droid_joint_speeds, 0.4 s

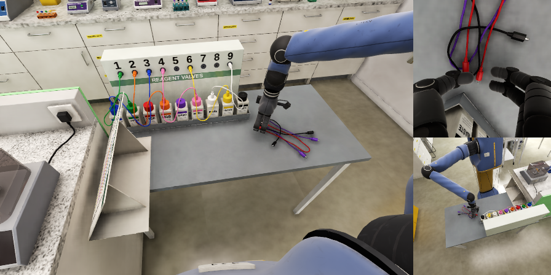R joints 105 58 -125 109 -67 0 -2, 682 -435 836, 1 -1 -100, -77 63 -1, 30, tips 0 -27 159, 15 25 160, -15 25 160. Torso joints 697. Base. Camera 130 -27 1508, 62 -16 -77, -25 -97 0

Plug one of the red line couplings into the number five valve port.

[-0.10, -0.06, 0.02, -0.04, 0.05, -0.02, 0.06, 0.81, 0.000, 0.000, 0.000, 0.000, 0.000, 0.000, 0.000, 0.000, 0.000, 0.000, 0.000, 0.000, 0.000]
